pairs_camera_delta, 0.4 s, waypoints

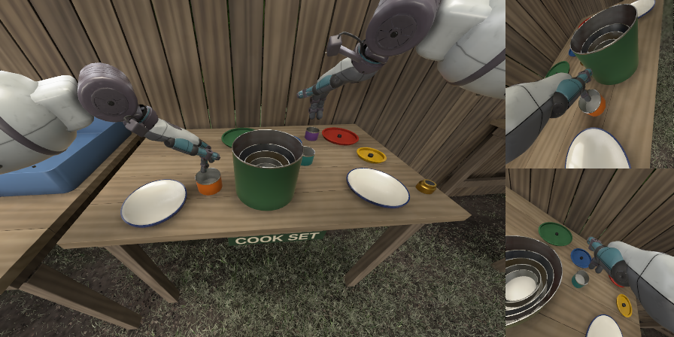R 204 -139 491, 0 78 63, -8 -63 77, 0, tips 73 128 91, 30 115 155, 6 115 154. L -196 13 498, -10 84 54, -65 36 -67, 0, tips 73 -128 91, 30 -111 155, 6 -161 147. Base. Head -4 39. Camera 438, 0 -78 -63

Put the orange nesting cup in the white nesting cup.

R: position x=+0 y=+0 z=+0 rotation rx=+0.0 ry=+0.0 rz=+0.1 thumb thumb_x=+0 thumb_y=+1 thumb_z=+0 | L: position x=-3 y=+19 z=+9 rotation rx=+0.0 ry=-0.3 rz=+0.4 thumb thumb_x=+0 thumb_y=+0 thumb_z=+0 index index_x=+0 index_y=+0 index_z=+0 middle middle_x=+0 middle_y=+0 middle_z=+0 | base forward=+0 left=+0 turn_left=+0.0
